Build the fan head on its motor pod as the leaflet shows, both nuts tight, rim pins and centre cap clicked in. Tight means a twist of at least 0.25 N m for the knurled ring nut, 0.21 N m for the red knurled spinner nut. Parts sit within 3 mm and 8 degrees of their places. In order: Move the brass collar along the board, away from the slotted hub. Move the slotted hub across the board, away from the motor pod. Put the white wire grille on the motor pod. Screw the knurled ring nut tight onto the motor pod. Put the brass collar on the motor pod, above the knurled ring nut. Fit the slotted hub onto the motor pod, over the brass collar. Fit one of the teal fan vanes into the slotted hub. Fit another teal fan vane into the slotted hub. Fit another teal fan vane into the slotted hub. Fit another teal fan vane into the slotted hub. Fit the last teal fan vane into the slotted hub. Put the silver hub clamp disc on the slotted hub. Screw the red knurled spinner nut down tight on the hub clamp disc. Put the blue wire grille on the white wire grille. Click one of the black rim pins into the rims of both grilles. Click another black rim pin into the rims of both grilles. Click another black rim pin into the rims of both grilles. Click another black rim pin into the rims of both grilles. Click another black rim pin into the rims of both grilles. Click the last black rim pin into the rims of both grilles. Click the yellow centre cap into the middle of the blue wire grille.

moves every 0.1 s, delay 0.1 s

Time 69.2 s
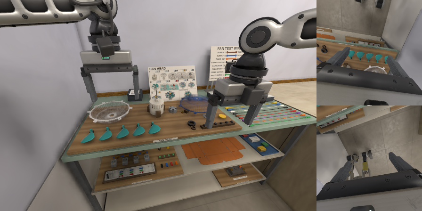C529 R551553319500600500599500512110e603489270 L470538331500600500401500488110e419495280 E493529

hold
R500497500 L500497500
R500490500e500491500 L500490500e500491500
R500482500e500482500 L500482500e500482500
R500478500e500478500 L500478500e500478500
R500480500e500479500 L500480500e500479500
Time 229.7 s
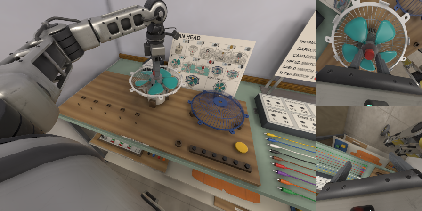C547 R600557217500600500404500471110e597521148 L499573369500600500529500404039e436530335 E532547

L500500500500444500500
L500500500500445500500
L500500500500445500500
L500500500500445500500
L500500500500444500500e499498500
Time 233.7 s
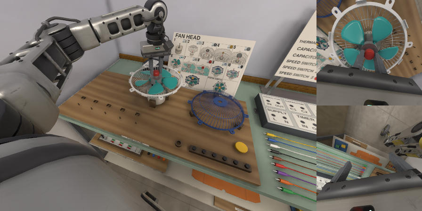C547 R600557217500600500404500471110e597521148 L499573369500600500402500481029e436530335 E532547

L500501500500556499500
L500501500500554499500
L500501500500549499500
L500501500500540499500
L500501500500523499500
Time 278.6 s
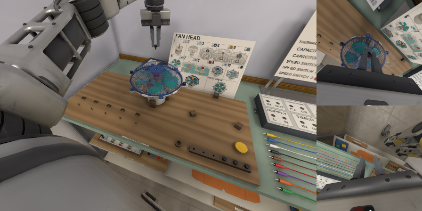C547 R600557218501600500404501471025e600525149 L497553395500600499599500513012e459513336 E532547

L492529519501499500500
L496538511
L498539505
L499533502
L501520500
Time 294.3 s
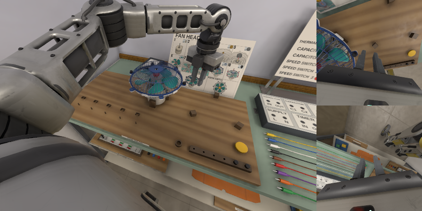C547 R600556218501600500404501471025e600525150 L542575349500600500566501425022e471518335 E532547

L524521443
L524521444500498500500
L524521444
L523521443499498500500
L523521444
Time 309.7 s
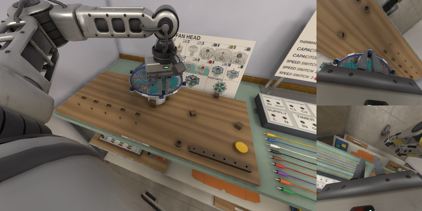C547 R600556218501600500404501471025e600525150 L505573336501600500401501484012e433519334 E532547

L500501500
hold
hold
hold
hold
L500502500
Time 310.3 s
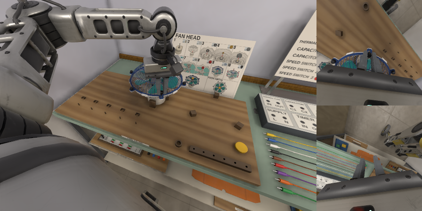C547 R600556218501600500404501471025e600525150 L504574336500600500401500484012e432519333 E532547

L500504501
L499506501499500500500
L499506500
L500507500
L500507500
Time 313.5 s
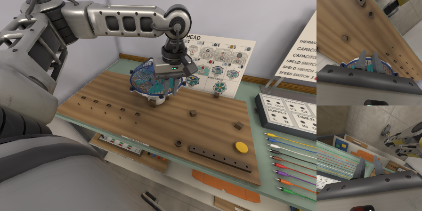C547 R600556218501600500404501471025e600525150 L514573332500600500401500484019e442517336 E532547

L549524476500500499540e553509502
L550525476500501499531
L550525476
L549525477
L549525477
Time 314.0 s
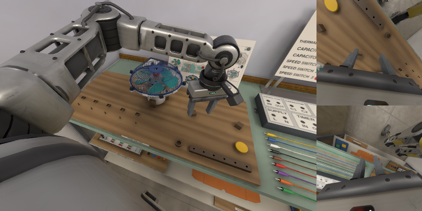C547 R600556218501600500404501471025e600525150 L540585319500600499401499485062e471522336 E532547

L549525477
L550525477
L549525477
L548524478
L541520481
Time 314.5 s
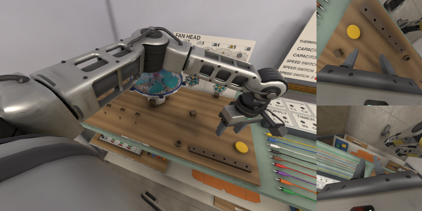C547 R600556218501600500404501471025e600525150 L567599306499600499401499485062e498531324 E532547

L531515486
L518510492
L508505497
hold
hold
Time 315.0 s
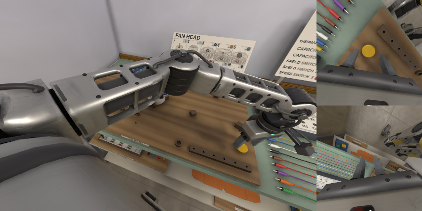C547 R600556218501600500404501470025e600525150 L581606299500600499401500485062e511537312 E532547

hold
hold
L500506502
L500512502501500500500
L500515501
L501512501
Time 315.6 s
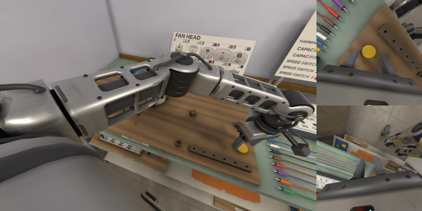C547 R600556218501600500404501471025e600525150 L581608300500600500401500485062e511538311 E532547

L500507500
hold
L500500500
L500500501500500500460
L500500500500500500460
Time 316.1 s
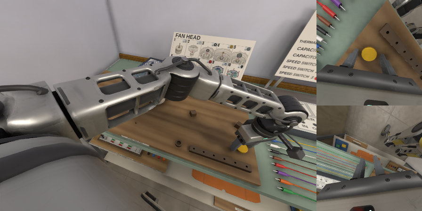C547 R600556218501600500404501471025e600525150 L581612300500600500401500485062e511540311 E532547

L500500500500500500460
L500500500500500500490
L500500500500500500490
L500500500500500500490
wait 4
L500487500
L500472500
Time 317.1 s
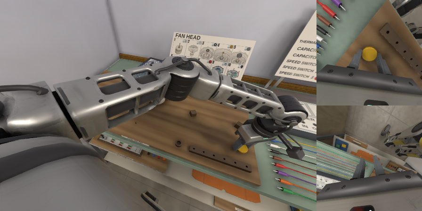C547 R600556218501600500404501471025e600525150 L581612300500600500401500485042e511540310 E532547

L498462502
L495459504
L489458509
L482460515
L471465524
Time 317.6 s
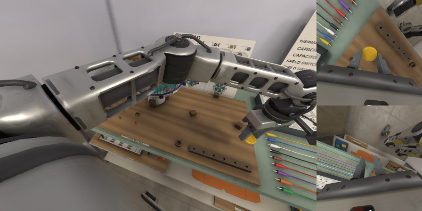C547 R600556218501600500404501471025e600525150 L579593302500600501401501485042e508530315 E532547

L462471531
L457476536
L455480538
L454481539e451487521
L454481539500499501500
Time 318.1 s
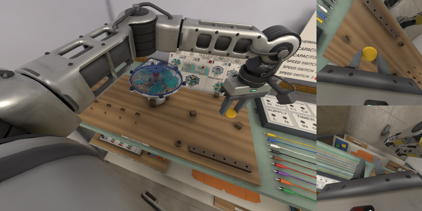C547 R600556218501600500404501471025e600525150 L559577318501600500401501485042e487521330 E532547

L453482538
L454482538
L454481538
L455481538
L454482538
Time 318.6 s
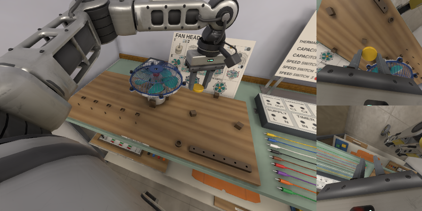C547 R600556218501600500404501471025e600525149 L534567339500600500401500484042e462516336 E532547

L454481539500499500500
L454481539
L455483538e471495495
L458490536e475497495
L462499531
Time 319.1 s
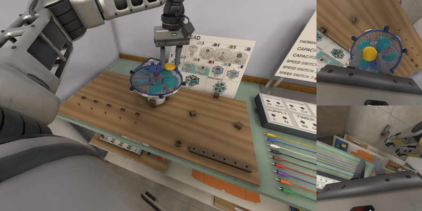C547 R600556218501600500404501471025e600525150 L510557360501600500401501484042e443515335 E532547

L475512520
L489520509
L498516503
hold
hold
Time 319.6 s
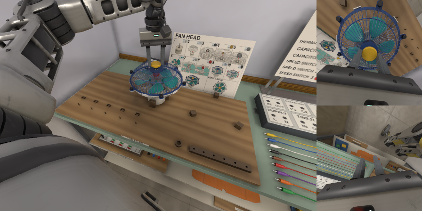C547 R600556218501600500404501471025e600525149 L499563369500600500401500484042e436518334 E532547

hold
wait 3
L501503500
L501507500500500499500
L500508500
L500506500
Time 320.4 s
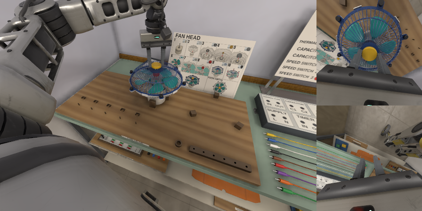C547 R600556218501600500404501471025e600525150 L499564369501600500401501484042e436519334 E532547

L500505500
L500506500
L500508500
L500510500
L500508500
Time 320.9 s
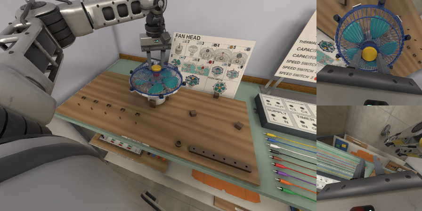C547 R600556218501600500404501471025e600525150 L499567370501600501401501483042e435520335 E532547

L500510500
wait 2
L500507500
L500503500
L500500500
L500498500
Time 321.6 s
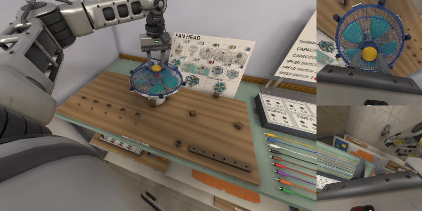C547 R600556218501600500404501471025e600525150 L499567370501600501401501484042e436520335 E532547

hold
hold
L500497499500500500510
L500497499500500500507
L500499500
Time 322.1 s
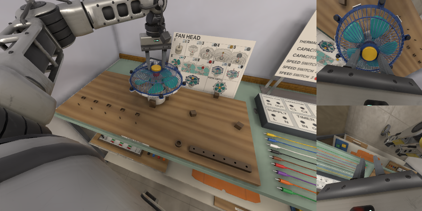C547 R600556218501600500404501471025e600525150 L499566369501600500401501484050e435520334 E532547

hold
L500496499500499500500
L499486497500497500500
L494484490500489500500
L487491478499477500500
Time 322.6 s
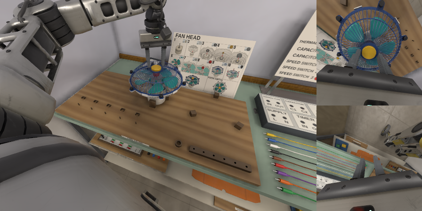C547 R600556218501600500404501471025e600525150 L498562369501600501402501480049e435519334 E532547

L481499470498468500500
L480500468498465500500e473498489
L480501468497465501500
L481501468497466501500
L481501468498466501500
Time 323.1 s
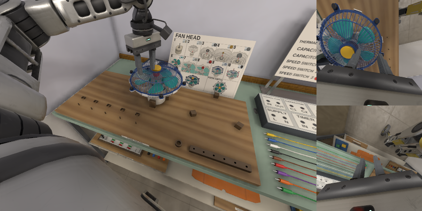C547 R600556218501600500404501471025e600525150 L488562351501600498434499425049e420518328 E532547

L480500468498465501500
L480500468498465501500
L481501468497465501500
L482501470497467501500
L484500473498471502500
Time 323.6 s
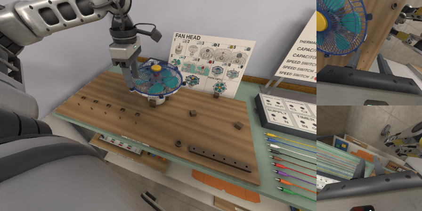C547 R600556218501600500404501471025e600525150 L478562336502600495486495401049e410521322 E532547

L489500481499479502500
L495500491499490501500
hold
hold
hold
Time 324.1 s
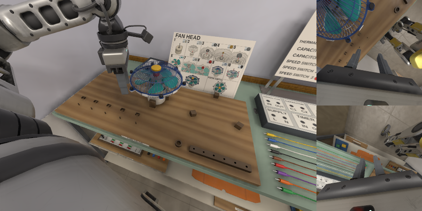C547 R600556218501600500404501471025e600525150 L474562329501600494511494401049e405523318 E532547

hold
hold
hold
hold
hold
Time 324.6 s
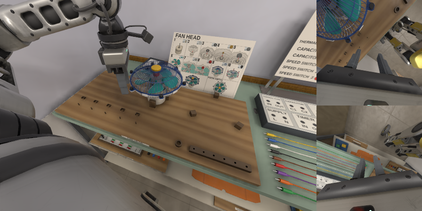C547 R600556218501600500404501471025e600525150 L474562329501600494511494401049e405523318 E532547

hold
hold
hold
hold
hold
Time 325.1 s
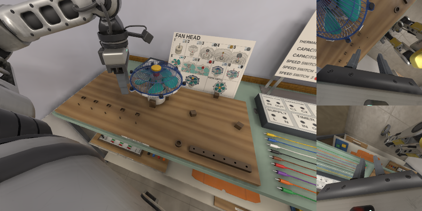C547 R600556218501600500404501471025e600525150 L474562329501600494511494401049e405523318 E532547

done
